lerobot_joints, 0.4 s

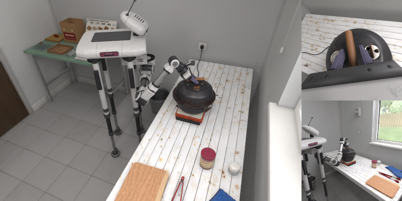R joints 102 79 -40 113 -85 95 7, 575 -341 299, 71 3 -70, 2 -100 -3, 44. Torso joints 455. Base. Camera 249 -1571 1118, 0 78 -62, 100 -4 -4
{"j1.pos": 101.9, "j2.pos": 79.2, "j3.pos": -39.8, "j4.pos": 112.6, "j5.pos": -85.2, "j6.pos": 94.9, "j7.pos": 7.2, "grip.pos": 40, "t1.pos": 454.7, "forward.pos": 0.0, "left.pos": 0.0, "turn_left.pos": 0.0}

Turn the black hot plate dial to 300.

{"j1.pos": 103.6, "j2.pos": 81.4, "j3.pos": -36.6, "j4.pos": 111.4, "j5.pos": -81.4, "j6.pos": 97.2, "j7.pos": 7.0, "grip.pos": 40, "t1.pos": 454.7, "forward.pos": -0.1, "left.pos": 0.0, "turn_left.pos": 0.0}
